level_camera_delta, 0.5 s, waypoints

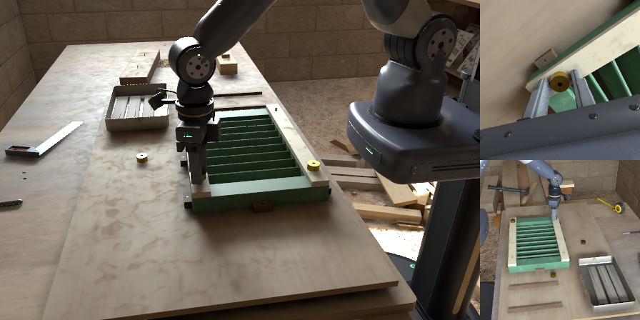R -82 426 721, 1 100 1, 15 -1 99, 33. Base. Camera 520, 0 48 88, 100 0 0

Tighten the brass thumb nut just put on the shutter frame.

R501501500499372500500 B500500500
